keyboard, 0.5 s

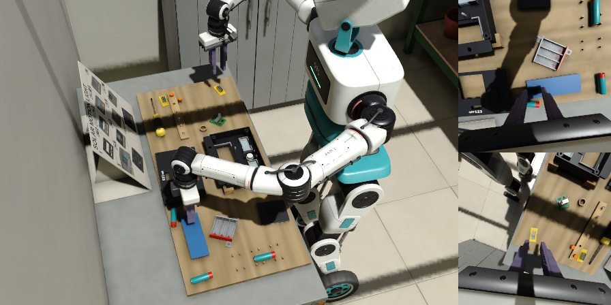R -35 1327 1531, 0 100 0, -86 0 -51, 29. L -116 1390 929, 0 100 0, 28 0 -96, 36. Base. Camera 2312, 0 76 65, 100 0 0

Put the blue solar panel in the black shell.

L> f18
